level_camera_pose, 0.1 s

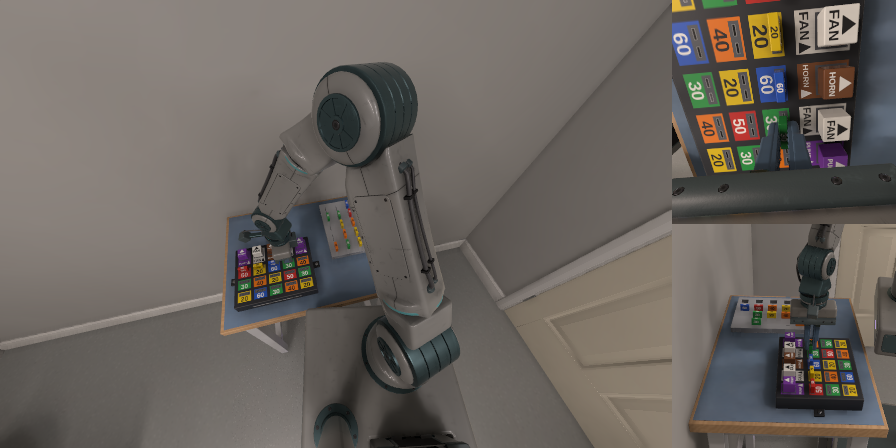R -158 645 336, 0 100 0, -23 0 97, 8. Camera 710, 0 81 59, 100 0 0
R460661334500600500477500597008

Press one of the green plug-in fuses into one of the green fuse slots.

R460664334500600500477500597000
